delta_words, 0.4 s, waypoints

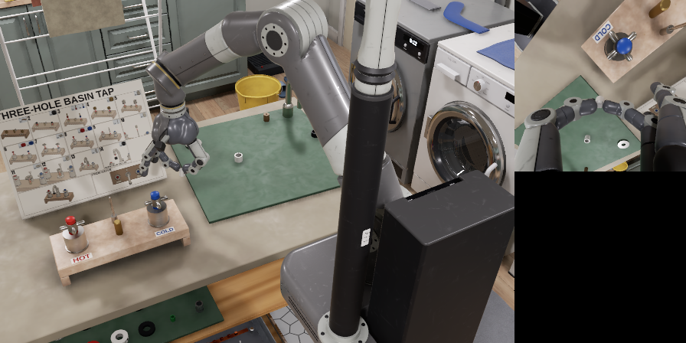R -212 887 1161, 1 100 0, -94 1 34, 8, tips 0 -17 159, 30 94 177, 0 14 160, -30 95 176. Base. Camera 1054, -1 61 79, 100 2 0

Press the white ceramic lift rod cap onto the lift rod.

R left 131 up 22 near 58 tipaway 0 close 8t500512492i500501500m500482490r500500500 B500500500
